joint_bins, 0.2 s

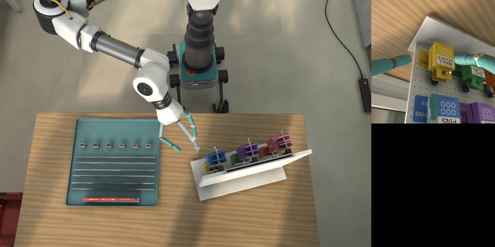R joints 118 55 -109 121 79 -50 -26, 676 -128 191, 50 36 -79, -21 93 29, 73, tips 0 -43 199, 37 21 199, -38 22 199. Torso joints 270. Base. Camera 890 -166 1139, -30 3 -95, 10 100 0

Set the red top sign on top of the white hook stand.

121 139 136 108 168 126 106 106 128 128 128 128 128 128 128 128 128 128 128 128 128
